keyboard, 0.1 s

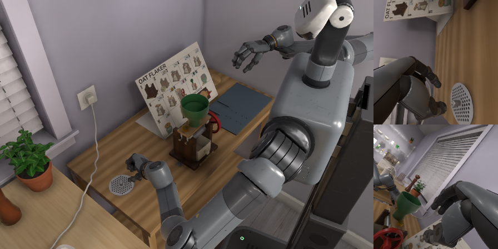R 221 750 1110, -58 77 -28, -69 -64 -33, 42, tips 17 17 124, 26 76 124, 6 76 125, -13 40 66. L -214 1010 774, -65 76 3, 10 13 -99, 16, tips 17 -24 124, 26 -69 125, 6 -44 75, -13 -40 66. Base. Camera 1090, 0 69 72, 100 0 0

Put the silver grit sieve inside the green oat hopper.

L> a6 f8 w1 x1
